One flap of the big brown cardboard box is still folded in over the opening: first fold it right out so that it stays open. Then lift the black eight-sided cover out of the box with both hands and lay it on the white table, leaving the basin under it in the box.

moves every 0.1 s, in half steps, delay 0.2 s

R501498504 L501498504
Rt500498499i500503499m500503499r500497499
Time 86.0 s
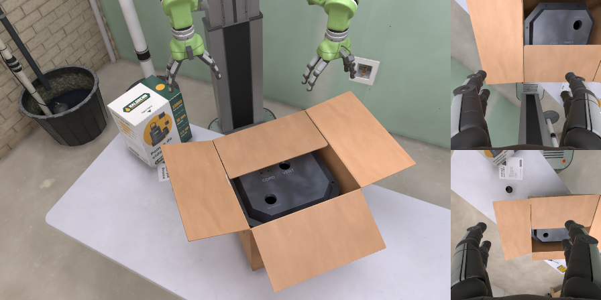C551 R460668456500600500595500530126t518426647i518574647m482574647r482426647e458633528 L565686467500600500405500470126t518574647i518426647m482426647r482574647e557640543

Rt500490495i500510495m500510495r500490495
Rt500481488i500520489m500520489r500480489
Rt500477483i500524484m500524484r500476484
Rt500482485i500519486m500519486r500481486
Rt500491491i500511491m500511491r500489491
Rt500497497
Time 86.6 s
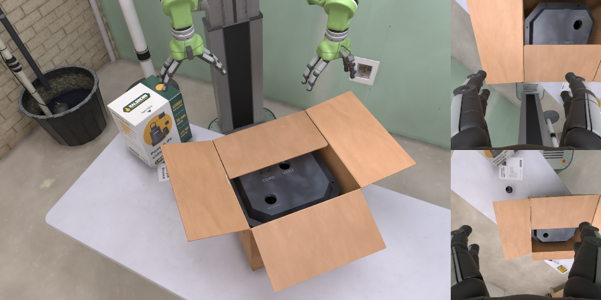C551 R460668456500600500595500530126t518402630i518597633m482597633r482403633e457633529 L565686467500600500405500470126t518574647i518426647m482426647r482574647e557640543

hold
hold
R505510504498500501500
R515530506493498504500
R524552509490498505500
R530568511488498507500
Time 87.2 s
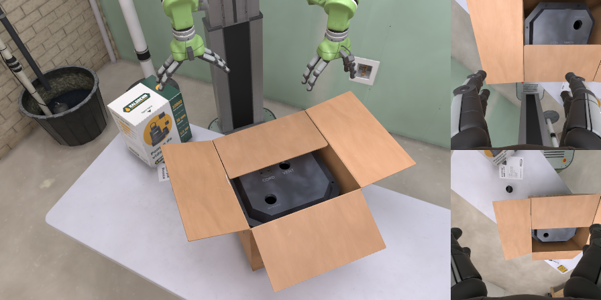C551 R461671456499600498595502531126t518399627i518602629m482602629r482398629e458636530 L565686467500600500405500470126t518574647i518426647m482426647r482574647e557640543

R532582518485498510500
R536594527483496509500
R534598539483496509500
R529594548483496509500
R525590557483498508500
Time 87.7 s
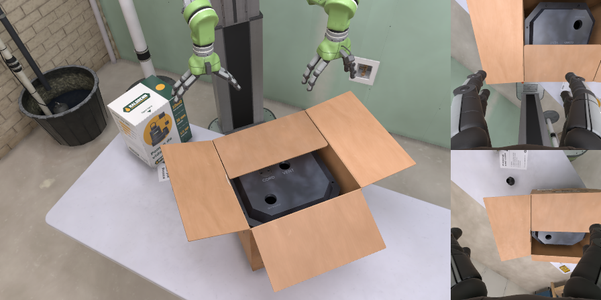C551 R469693461492598485594513532126t518399627i518602629m482602629r482398629e462662541 L565686467500600500405500470126t518574647i518426647m482426647r482574647e557640543

R521588563486498506500
R517586568488498507500
R517584570488498507500
R517586570488498505500
R516586567490498505500
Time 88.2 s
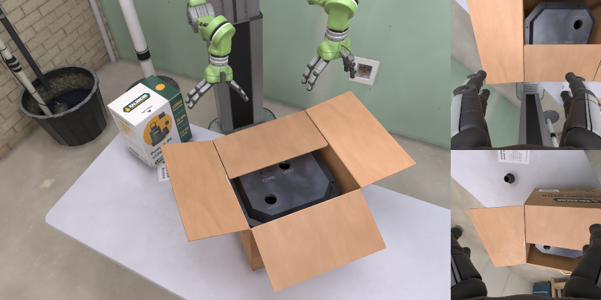C551 R474716477485595472592524532126t518399627i518602629m482602629r482398629e460682564 L565686467500600500405500470126t518574647i518426647m482426647r482574647e557640543

R517590561490498505500
R518596553491498503500
R520602539493498502500
R519606527495498503500
R519606512
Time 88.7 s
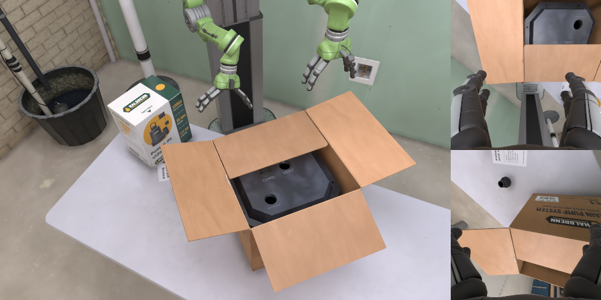C551 R478741491482592464590530531126t518399627i518602629m482602629r482398629e453691581 L565686467500600500405500470126t518574647i518426647m482426647r482574647e557640543

R520606502
R519600491
R519590485
R517568478
R515548471
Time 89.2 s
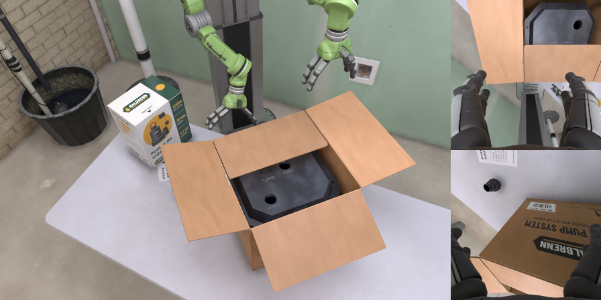C551 R483767490481591463590531531126t518399627i518602629m482602629r482398629e455697578 L565686467500600500405500470126t518574647i518426647m482426647r482574647e557640543

R510526474
hold
R501500498
R499498502
hold
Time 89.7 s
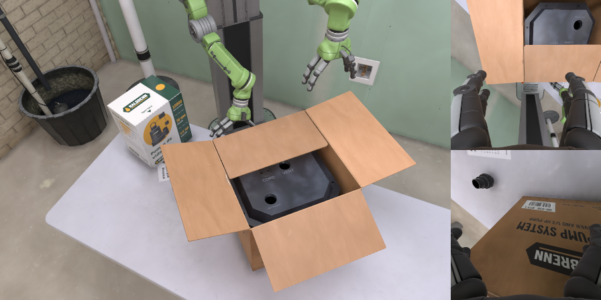C551 R486774486482591463590531531126t518399627i518602629m482602629r482398629e458698573 L566686467500600500405500470126t518574647i518426647m482426647r482574647e557640543

hold
hold
R501498502
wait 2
R500498500
R503498490
R506498479
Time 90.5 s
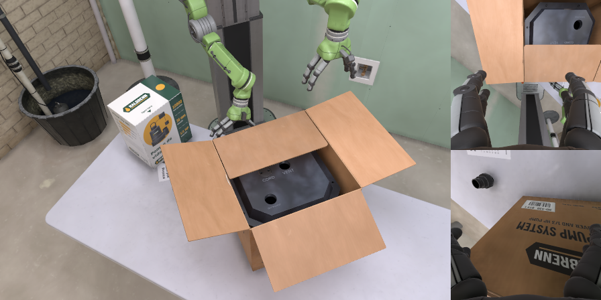C551 R486774486482591463590531531126t518399627i518602629m482602629r482398629e458698573 L565686467500600500405500470126t518574647i518426647m482426647r482574647e557640543

R507498471
R506498466500498500500
R504498464500496500500
R505496454498494499500
R505496449498492499500
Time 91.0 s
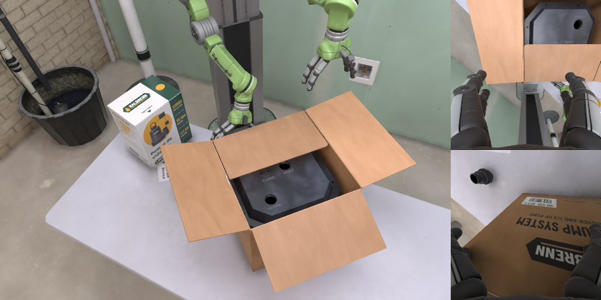C551 R487774480482591463589531532126t518399627i518602629m482602629r482398629e461698567 L565686468500600500405500470126t518574647i518426647m482426647r482574647e557640543

R505496449498492499500
R507496450500492500500m500501499
R508496452500494500500
R508494452499492502500
R507494454499492502500m500502499
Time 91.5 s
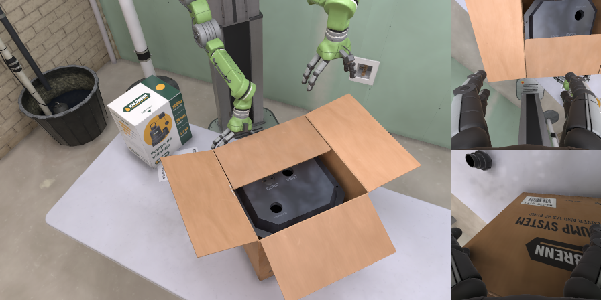C551 R487775469485591462588530538126t518399627i518602629m482601629r482397628e464697559 L565686467500600500405500470126t518574647i518426647m482426647r482574647e557640542

R508496452500492500500
R508496452498492499500
R510494453500492500500m500501499
R512494453500492500500
R511494455500492500500m500501498
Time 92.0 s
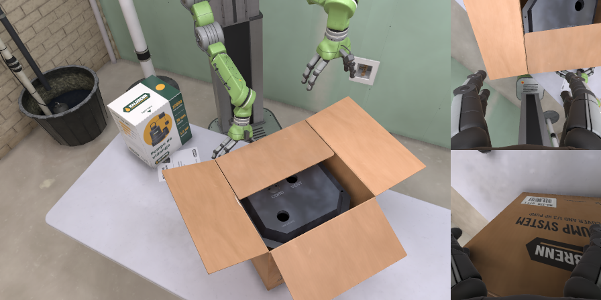C551 R488775459487591461585530543126t518399627i518602629m482602629r482397628e467694551 L565686467500600500405500470126t518574647i518426647m482426647r482574647e557640543

R509494461500492500500 L502500501
R510494467
R510494474498494501500
R508494481
R505494489500498500500m500503497
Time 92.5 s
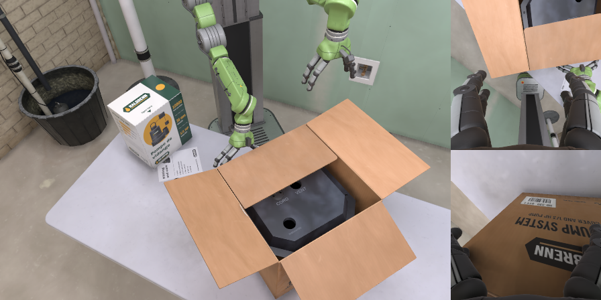C551 R490775451489591460583531547126t518399627i518602629m482601629r482397628e469692543 L565686467500600500405500470126t518574647i518426647m482426647r482574647e557640543

Rr500501501
Rm500504497
hold
R506494493m500504497 Lt500505498i500495498m500495498r500505498
Rm500503497r500502502 Lt500514492i500486493m500486493r500514493
Lt500523485i500477486m500477486r500523486
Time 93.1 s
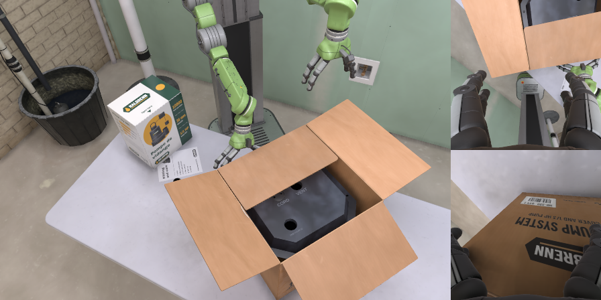C551 R490775450489591460583530547126t518399627i518602629m482603629r482397628e470692543 L565686467500600500405500470126t518574647i518426647m482426646r482574646e557640543

Lt500521483i500477484m500477484r500523484
Rr500503502 Lt500514488
hold
hold
Rm500502498
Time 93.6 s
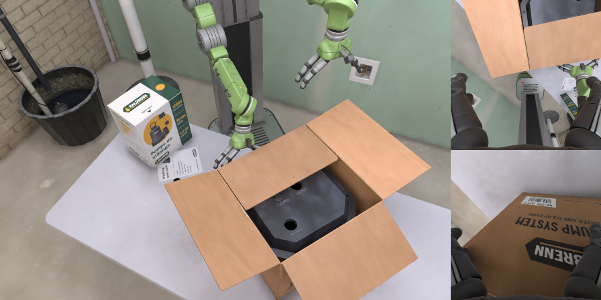C551 R490775450489591460583531547126t518399627i518602629m482603628r482397628e470692543 L565686467500600500405500470126t518601628i518400630m482400630r482600630e557640543

R506494495 L504500501
R497488512 L515504498498496493500
R487476530 L528506496498492487500t500499500e500522492
R473456542m500501499 L539508495496490480500e500524492
R465436542m500500499r500499499 L547508495495488475500
R465414525m500499500r500498499 L552508493494486471500
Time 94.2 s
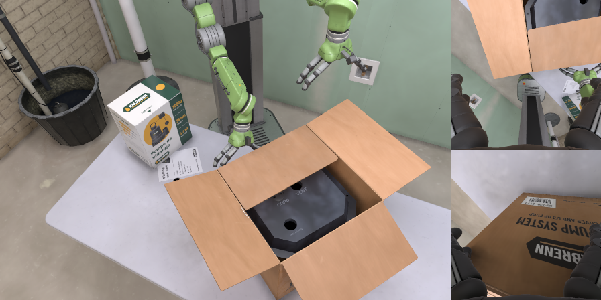C551 R488772453489591460583531547126t518399627i518602629m482603628r482400630e466693550 L570687466506600499406505466126t518601627i518399629m482399629r482601629e557643542

R468398509m500501500 L557504490493484469500
R470388497m500503498r500499499 L562502487491486466500
R470388495 L565502486489486466500
R470388495 L563496485487486465500
R469388493499500502500 L558490486486488464500
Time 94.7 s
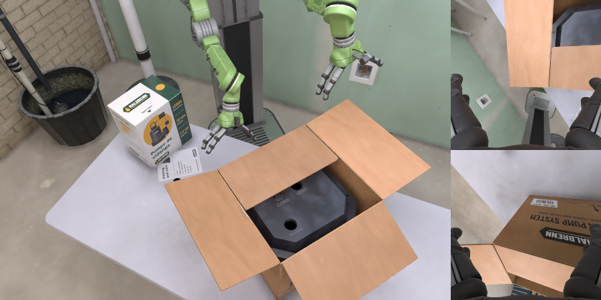C551 R480747457490591460583530548126t518399627i518602629m482602629r482398629e462691556 L585689463532595496415527454126t518601627i518399629m482399629r482601629e557646541

R463394478496502505500 L556484485486490464500
R455404462493504508500 L552482486486490464500
R448414449488504513500 L551478484484492464500
R445420440485504516500 L547476481484494464500
R443428437482506520500 L544474478483496466500
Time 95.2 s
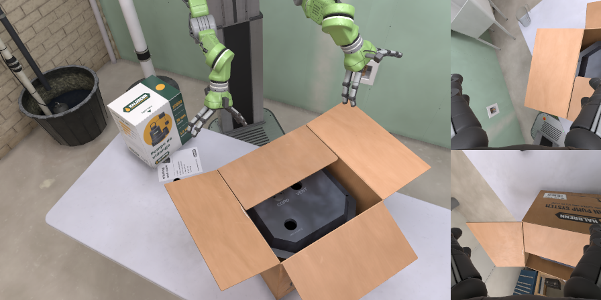C551 R470721451486589457582535545126t518399627i518602629m482602629r482399629e462685550 L601685459560580491432545441126t518601627i518399629m482399629r482601629e556651540

R442428437479506521500 L542470479481498465500
R441430439477506522500 L538466478481500467500
R442430437476504524500 L532462478479502467500
R445432438474504526500 L526460476479504467500
R449434441476504524500 L519464477482506470500
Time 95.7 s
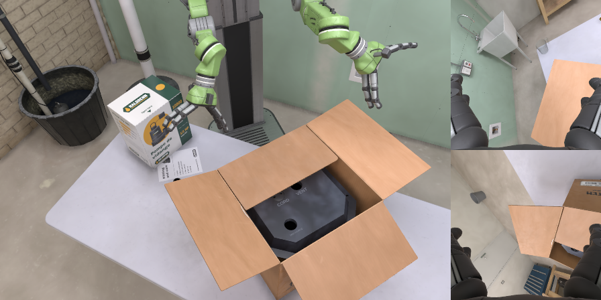C551 R454703433469576443576556534126t518399627i518602629m482602629r482399629e462680540 L612677452581556483449553432126t518601627i518399629m482399629r482601629e555655540

R469456464483502516500 L511476483487504480500
L504490495
R501498502
hold
hold
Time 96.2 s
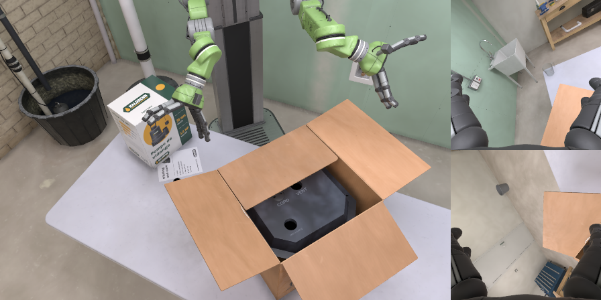C551 R446692422459563434568570524126t518399627i518602629m482602629r482399629e461679536 L616671447589538475457554427126t518601627i518399629m482399629r482601629e555657540

hold
L501498504
R501500502 L502498507
hold
hold
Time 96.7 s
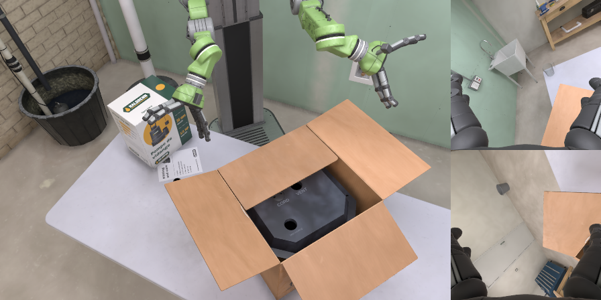C551 R446692422459562434568570524126t518399627i518602629m482602628r482399629e462679536 L616671448589538475457554428126t518601627i518399629m482399629r482601629e555658540

hold
R483466478490500512500 L503482488493504488500
R464436452479500521500 L505466475485510475500
R458418437474500526500 L500460465479514471500
R461418436473498527500 L494462463479516471500
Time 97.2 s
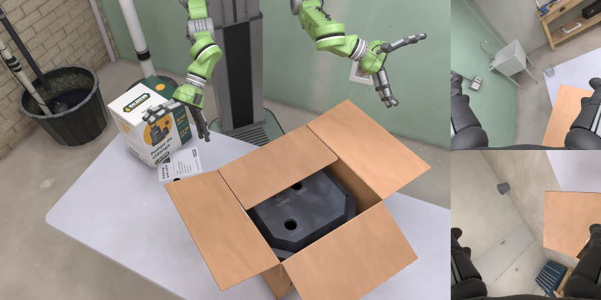C551 R444687419456557431564574520126t518399627i518602629m482602628r482399629e461678533 L617668446591532473459554427126t518601627i518399629m482399629r482601629e554659540

R466412438473496527500 L487460461481518472500
R471410441473494527500 L480464461483522472500
R479404446473492529500 L473466463483524474500
R484402449473490529500 L468472461485526475500
R490402449473488529500 L460476459486528477500
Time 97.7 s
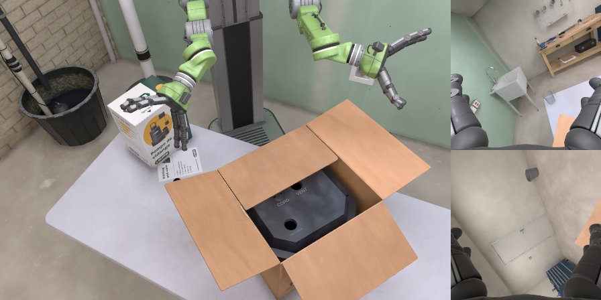C551 R435665402448529420544590503126t518399627i518602629m482602628r482399629e460674524 L614658435589504455460552425126t518601627i518399629m482399629r482601629e553663540

R496404451474486530500 L454482457490530478500
R504404453476484531500 L448490457491532481500
R509406457478482531500 L444496458493534481500
R516410459481480530500 L439502461497536482500
R522412463481478530500 L434510464501536484500
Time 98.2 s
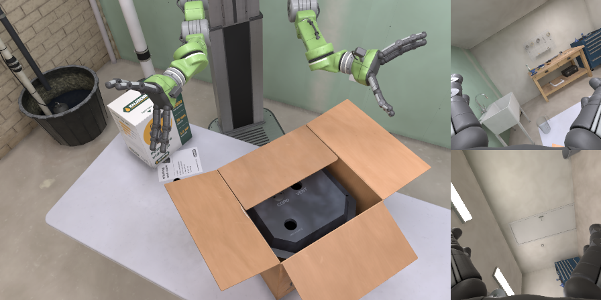C551 R434640388454497411521597486126t518399627i518602629m482602628r482399629e458668516 L602653422574482435452553430126t518601627i518399629m482399629r482601629e552666541

R527416471483478530500 L431518465504536487500
R531424474485478531500 L431524467508536486500
R533430479486476531500 L432530469512536487500
R537436482490476533500 L433536474514534488500
R539444487492476533500 L433542478518532489500
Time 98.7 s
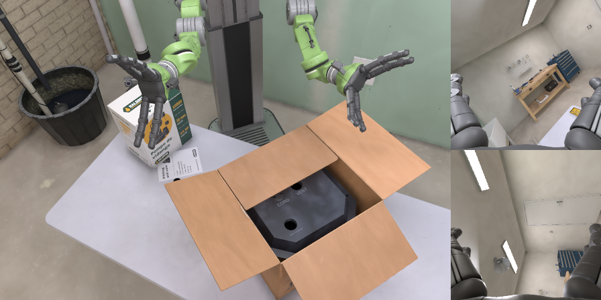C551 R440619378475474407498596473126t518399627i518602629m482602628r482399629e455660510 L583657410548477415440563450126t518601627i518399629m482399629r482601629e551669542

R541450489493476531500 L434546483520532487500
R542458494495476532500 L439548488522530488500
R540464497497476532500e486408498 L442552491523528486500
R541474502499476533500e485426494 L447550497523526486500
R541484502500476534500e486446492 L448550499525526487500
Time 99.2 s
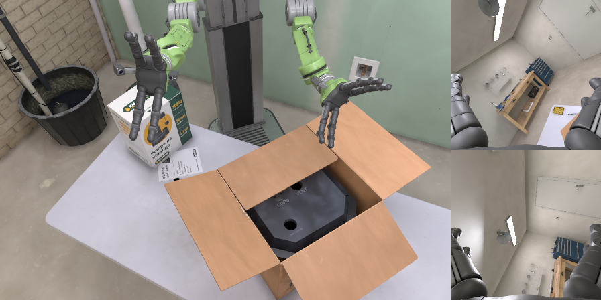C551 R451607374503464407478591465126t518399627i518602629m482602628r482399629e452641509 L565670404521490403438575479126t518601627i518399629m482399629r482601629e551669542

R538492505504476535500e486458490 L451550502525526485500
R538498507504478535500e486470490 L455548505525524485500
R535504510506480535500e486478490 L456542508526524483500
R530510513507480533500e486486490 L455534510525524485500
R523518515509480534500e484492489 L457528510525524485500
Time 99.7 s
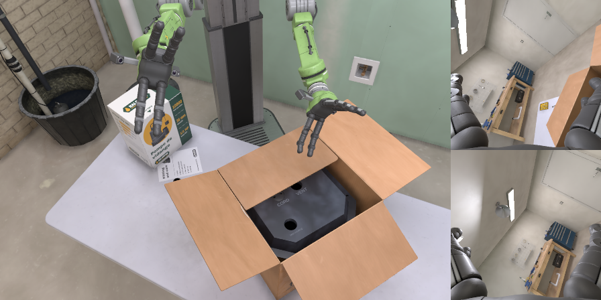C551 R462605374531471410459582459126t518399627i518602629m482602628r482399629e449631508 L551685403499511401447584510126t518601627i518399629m482399629r482601629e551660541

R521522514511480534500e485496487 L459522511525524485500e500458479
R516526517511482534500e485496487 L466512511528522483500e501472482
R511532518513484535500e487500488 L476506512532518484500e500470479
R506534521514486536500e487502488 L488486507532512484500e499458477
R499540523515486534500e485504487 L500474508532504482500e495448474
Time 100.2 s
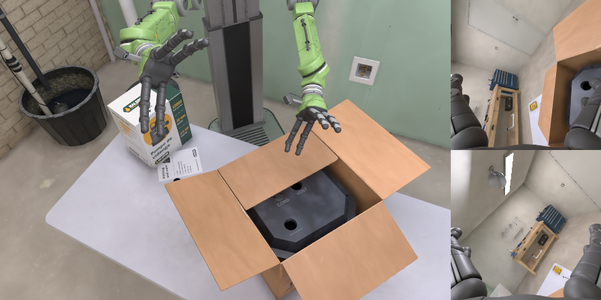C551 R467611377552490415443570457126t518399627i518602629m482602628r482399629e445631506 L540692404482535408465585539126t518601627i518399629m482399629r482601629e550650537

R493540525515486534500e485502487 L519454506530494482500e495444474
R488542526517488534500e485494487 L534434504528484481500
R481546528519488533500e486488490 L548426508526476483500
R477544529519490533500e486486490 L555418510520472483500
R469550533521492533500e486484492 L562422514515468484500
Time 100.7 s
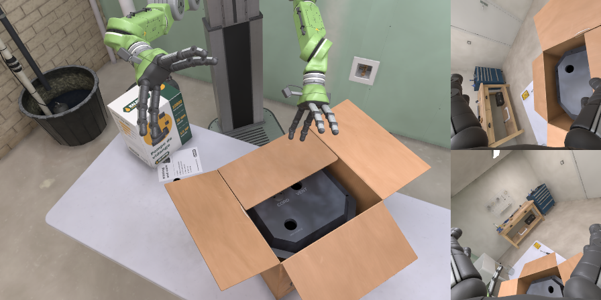C551 R466623382560519422428555459126t518399627i518602629m482602628r482399629e442632505 L544682405492560420475576560126t518601627i518399629m482399629r482601629e549635532

R467544534521492533500e488476492 L562416516511466484500
R460544536523492534500e488474492 L563414521508464486500
R453544538524494532500e486482490 L562414525504464487500
R448540541524496532500e488482492 L561414526502464486500
R446538542524496532500e489478495 L558414530500464487500
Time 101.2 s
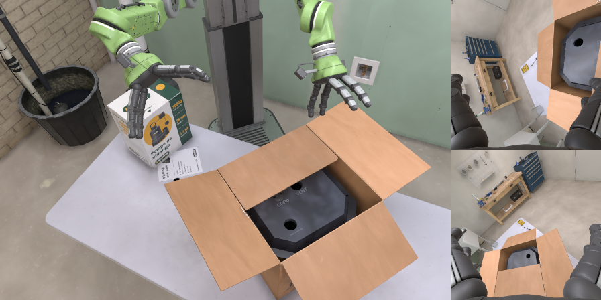C551 R456637389555550433417539462126t518399627i518602629m482602628r482399629e438629504 L560662408523568430467573560126t518601627i518399629m482399629r482601629e548623530

R446532540522498530500e490476493 L551420532497468489500
R449528539522498525500e490488491 L545428530497472489500
R456520535518500522500e492490491 L536442527498476491500
R467512528514500517500e493488494 L529454523498480493500
R482508518510500509500 L516476515
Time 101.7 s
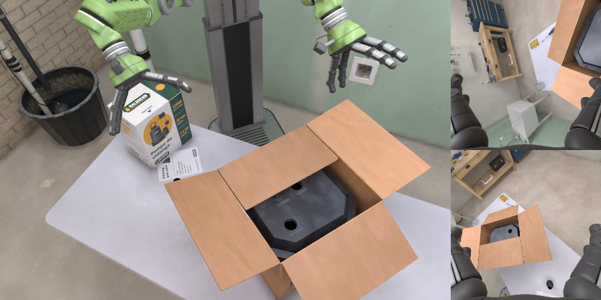C551 R441647399540574446409524466126t518399627i518602629m482602628r482399629e435626504 L574641415548563439460577549126t518601627i518399629m482399629r482601629e547614530

hold
L503498505
R503498505
R503492505 L500494506
R503496505 L500498506
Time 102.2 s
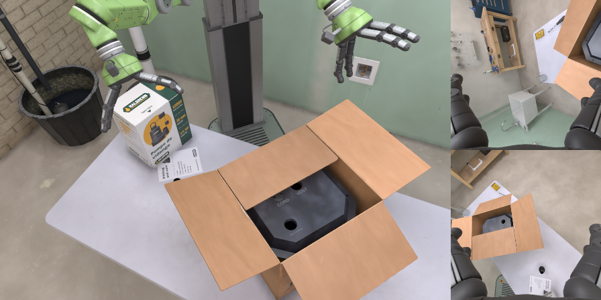C551 R437649401536579450408521467126t518399627i518602629m482602628r482399629e435625504 L577637417553562442458579546126t518601627i518399629m482399629r482601629e547612530

R503506505e501508496 L500506506e500514494
R502520507e501522496 L502520507e500526494
R503526505e501528496 L503530505e499530496
R501532502e501532496 L503532505e499532496
R501542502e501540496 L503542505e499542496
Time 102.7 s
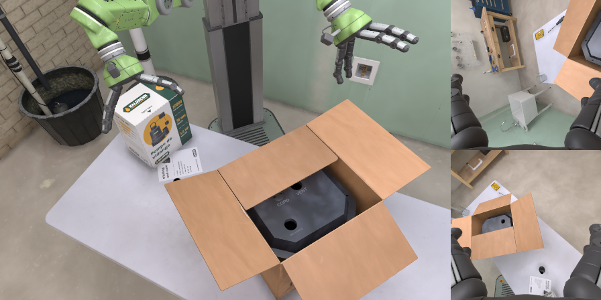C551 R437651402536579450408521467126t518399627i518602629m482602628r482399629e435629504 L577640417553562442458579546126t518601627i518399629m482399629r482601629e547617530

R503548505e501548498 L502550507e499548496
R503552505e501552498 L502554507e499552496
R503554505e501552498 L502554507e499552496
R501550504e501550498 L503552505e499548496
R501544504e501544496 L503546505e499544496
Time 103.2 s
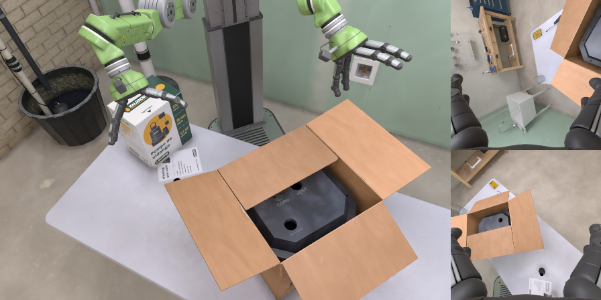C551 R437664401536579450408521467126t518399627i518602629m482602628r482399629e435641504 L577652417553562442458579546126t518601627i518399629m482399629r482601629e547630530

R503540505e501542496 L503544505e499542496
R503542505e501542496 L500542506e499544496
R503542505e501544496 L500544506e499544496
R501546504e501544498 L500546506e499546496
R501542504e501542498 L503544505e499542496
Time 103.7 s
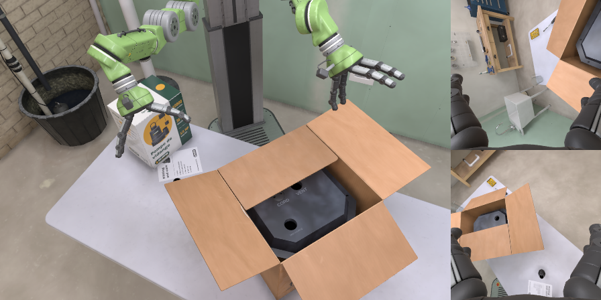C551 R437676401536579450408521467126t518399627i518602629m482602628r482399629e435653504 L577664417553562442458579546126t518601627i518399629m482399629r482601629e547642530

R503538505e501540496 L503540505e499538496
R503536505e501540496 L503538505e499538496
R503538505e501538496 L503538505e499538496
R501538504e501536498 L503538505e499538496
R501534504e501534496 L500536506e499536496
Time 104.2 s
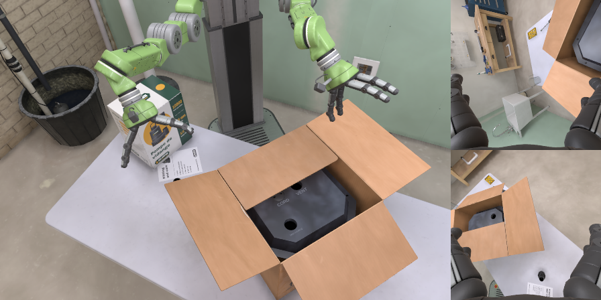C551 R437687401536579450408521467126t518399627i518602629m482602628r482399629e435665504 L577676417553562442458579546126t518601627i518399629m482399629r482601629e547653530

R501534504e501536496 L500536506e499536496
R503536505e501536496 L501538504e499536496
R503534505e501534496 L503536505e499534496
R503532503e501534496 L503534505e499532496
R501534502e501534496 L503534505e499534496
